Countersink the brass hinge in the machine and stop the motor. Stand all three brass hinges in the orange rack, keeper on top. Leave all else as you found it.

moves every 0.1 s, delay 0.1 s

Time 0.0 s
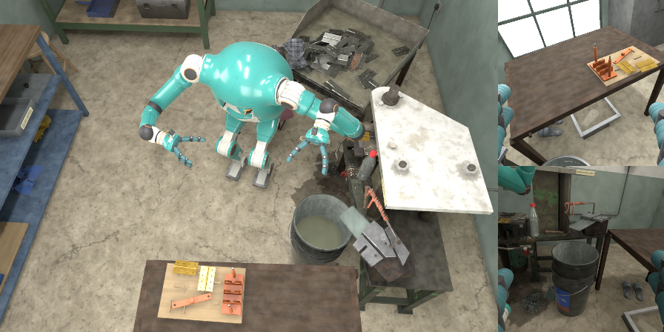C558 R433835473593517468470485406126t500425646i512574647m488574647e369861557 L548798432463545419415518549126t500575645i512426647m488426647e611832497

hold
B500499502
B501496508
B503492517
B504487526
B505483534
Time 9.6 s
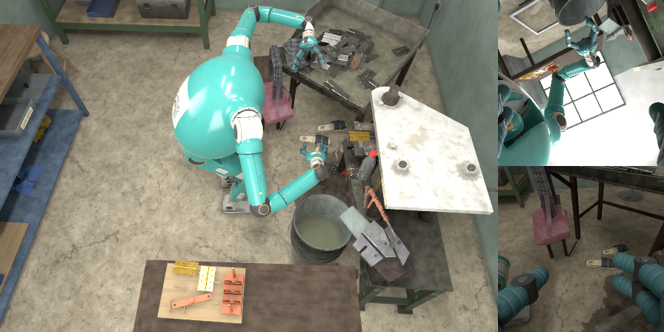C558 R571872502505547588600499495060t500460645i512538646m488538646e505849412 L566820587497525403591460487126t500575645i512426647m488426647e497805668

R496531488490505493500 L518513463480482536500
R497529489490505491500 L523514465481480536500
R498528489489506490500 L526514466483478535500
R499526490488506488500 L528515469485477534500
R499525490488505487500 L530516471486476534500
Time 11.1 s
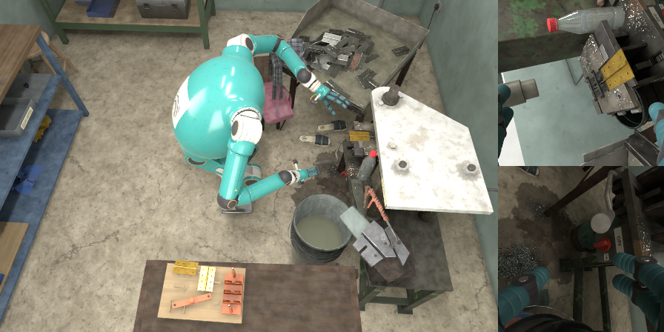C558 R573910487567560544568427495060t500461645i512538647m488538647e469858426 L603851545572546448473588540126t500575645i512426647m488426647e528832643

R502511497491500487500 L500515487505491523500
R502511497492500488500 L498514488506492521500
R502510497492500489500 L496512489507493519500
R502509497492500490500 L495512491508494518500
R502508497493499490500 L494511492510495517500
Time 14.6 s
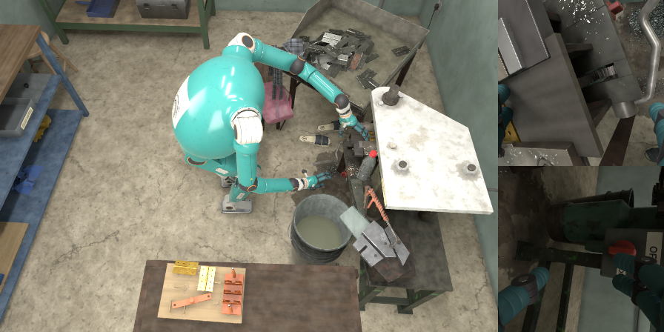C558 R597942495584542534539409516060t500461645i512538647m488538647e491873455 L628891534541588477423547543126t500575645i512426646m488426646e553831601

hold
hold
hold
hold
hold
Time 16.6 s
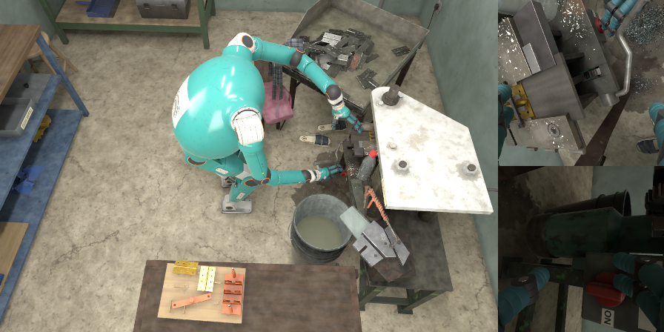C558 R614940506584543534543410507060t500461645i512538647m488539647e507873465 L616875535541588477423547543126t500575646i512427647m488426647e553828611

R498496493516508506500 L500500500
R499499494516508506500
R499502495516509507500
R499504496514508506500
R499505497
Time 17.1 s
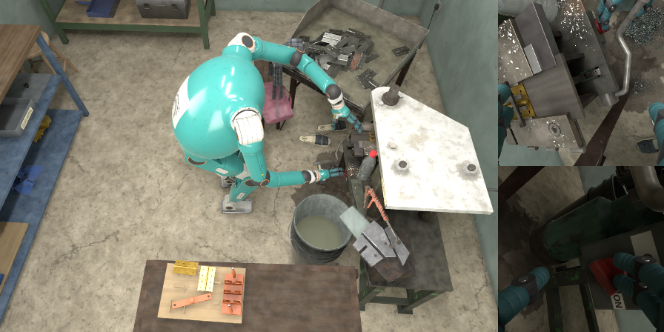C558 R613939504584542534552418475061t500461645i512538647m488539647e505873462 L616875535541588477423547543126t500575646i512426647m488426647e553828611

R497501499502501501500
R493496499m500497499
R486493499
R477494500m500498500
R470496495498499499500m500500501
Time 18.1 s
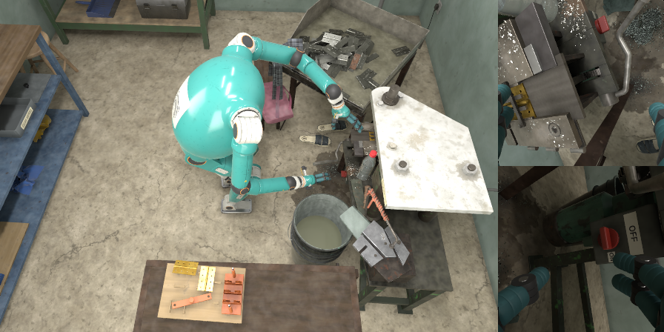C558 R591933491584543534548413490060t500461645i512538647m488538647e483871451 L616875535541588477423547543126t500575646i512426647m488426647e553828611

R478463488489494495500
R480459495489495495500
R484459503490495496500
R489466517493496497500
R494475528496498497500
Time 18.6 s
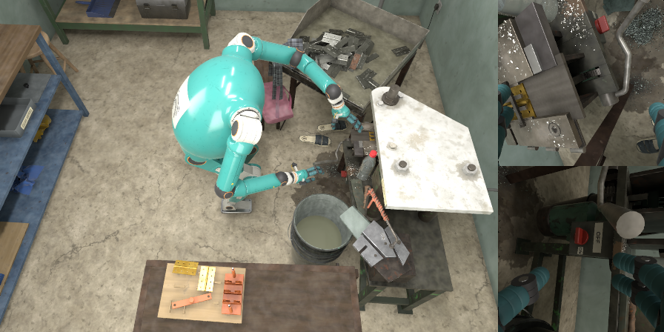C558 R580913489584543534541410513060t500461645i512538647m488538647e465864442 L616875535541588477423547543126t500575646i512426647m488426647e553828611

R498485528
R501493522
R501498511500500500500
hold
R500500500
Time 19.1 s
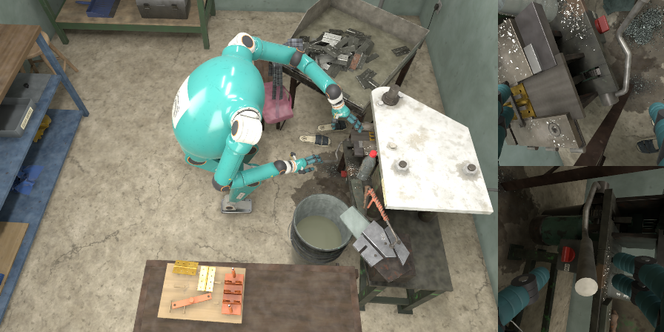C558 R579907500584542534539409516060t500461645i512538647m488538647e461866452 L616875535541588477423547543126t500575646i512426647m488426647e553828611

hold
hold
hold
hold
hold
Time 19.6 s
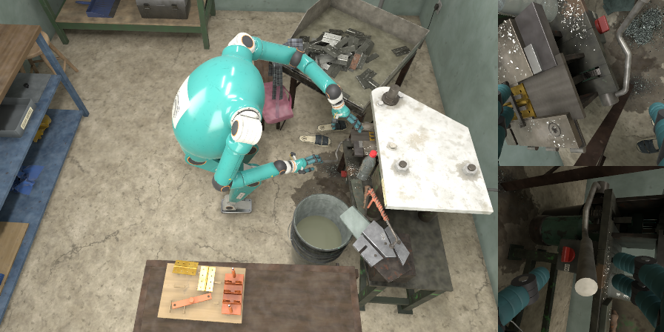C558 R579907500584542534539409516060t500461645i512538647m488538647e462866452 L616875535541588477423547543126t500575646i512426647m488426647e553828611

hold
hold
hold
hold
hold
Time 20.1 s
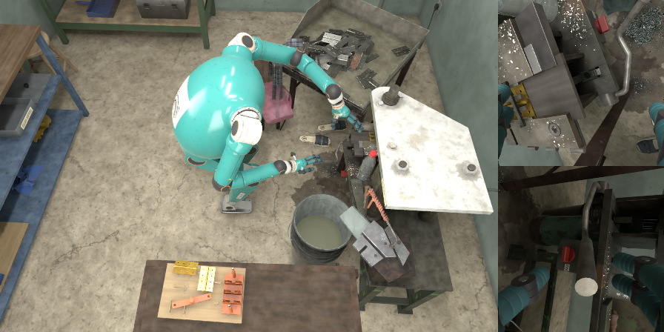C558 R579907500584542534539409516060t500461645i512538647m488538647e462866452 L616875535541588477423547543126t500575646i512426647m488426647e553828611

hold
hold
hold
hold
hold
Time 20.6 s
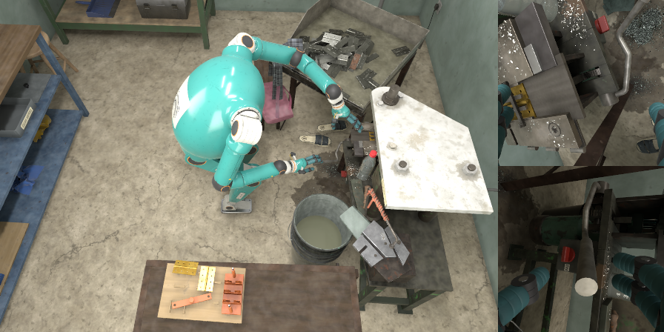C558 R579907500584542534539409516060t500461645i512538647m488538647e462866452 L616875535541588477423547543126t500575646i512426647m488426647e553828611

hold
hold
hold
hold
hold
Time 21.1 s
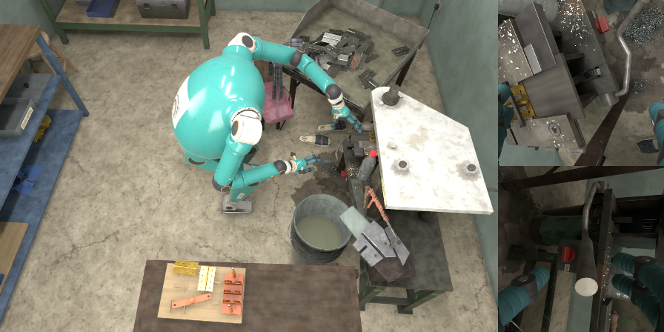C558 R579907500584542534539409516060t500461645i512538647m488538647e462866452 L616875535541588477423547543126t500575646i512426647m488426647e553828611

hold
hold
hold
hold
R499502500
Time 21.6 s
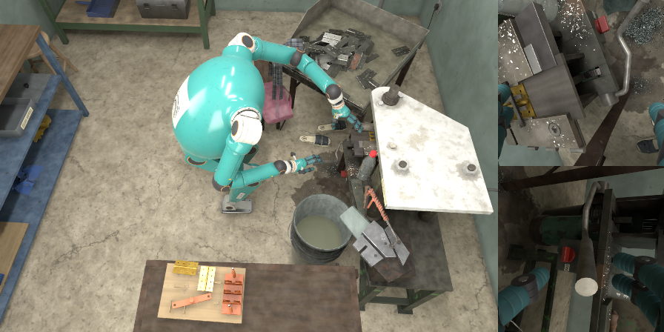C558 R579907500584542534539409516060t500461645i512538647m488538647e462866452 L616875535541588477423547543126t500575646i512426647m488426647e553828611

R495510501
R491519501
R491523501
R493524501
R493528501 L500500500
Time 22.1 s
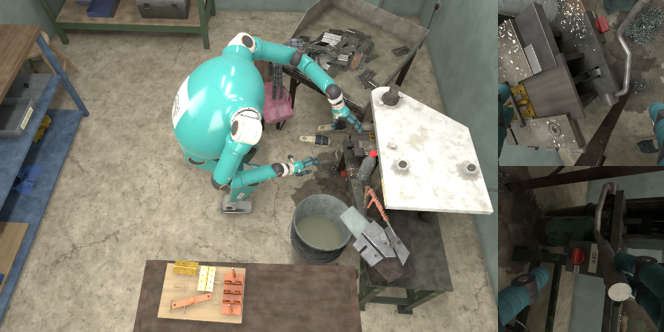C558 R576914500585541534538409515064t500461645i512539647m488545647e460866453 L616875535541588477423547543126t500575646i512426647m488426647e553828611

R495529501i500498500m500491499
R497529501i500497500m500488499
R498529501m500486499
R499526500499499502500i500497500m500484499
R501522500i500497500m500483499
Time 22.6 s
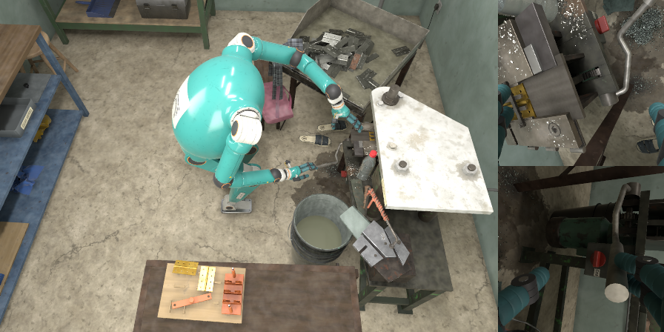C558 R574927500585541534538409515065t500461645i512539647m488546646e462867456 L616875535541588477423547543126t500575646i512426647m488426647e553828611

R501519500m500482499
R501518500i500498500m500482499
R502517500m500481499
R502517500m500480499
Rm500478499
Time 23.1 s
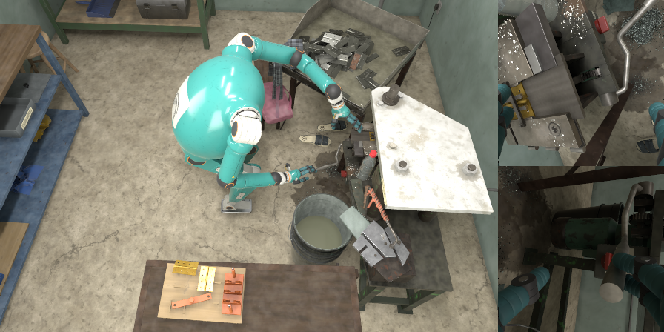C558 R575934500585540534537408515064t500461645i512538646m488545646e466869457 L616875535541588477423547543126t500575646i512426647m488426647e553828611

R500511500m500475499
Rm500474499
Rm500472499
Rm500471498
Rm500470497
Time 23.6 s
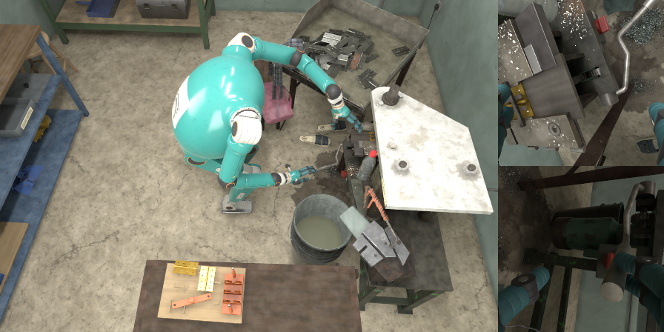C558 R575935500585539534536408515064t500461645i512538646m488545646e467869458 L616875535541588477423547543126t500575646i512426647m488426647e553828611

Rm500469497
Rm500468496
Rm500468496
Rm500468495
Rm500468495
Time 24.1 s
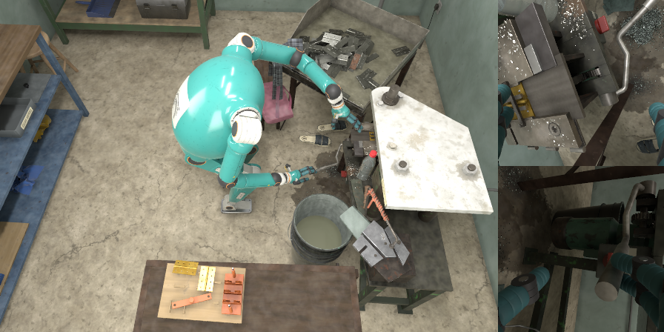C558 R575935500585539534536408515061t500461645i512536647m488542647e467869458 L616875535541588477423547543126t500575646i512426647m488426647e553828611

Ri500501501m500468495
hold
Ri500502500m500469494
hold
hold
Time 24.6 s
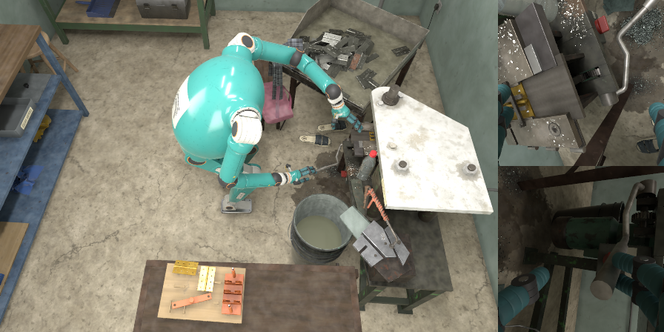C558 R576935500585540534537408515060t500461645i512538647m488538647e468869458 L616875535541588477423547543126t500575646i512426647m488426647e553828611

Rm500470493
hold
Rm500471493
hold
hold
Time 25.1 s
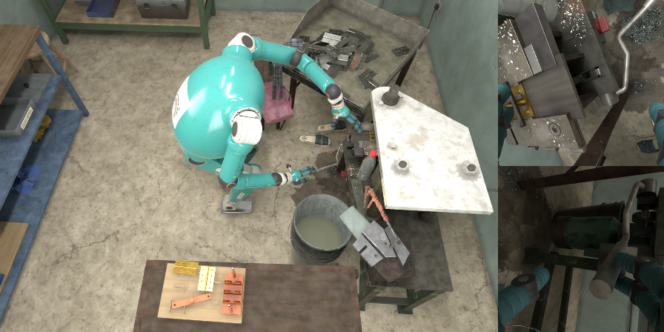C558 R576935500585540534537408515060t500461645i512538647m488537647e468869458 L616875535541588477423547543126t500575646i512426647m488426647e553828611

Rm500472493
hold
R497508502m500473493
Ri500499500
R496503502
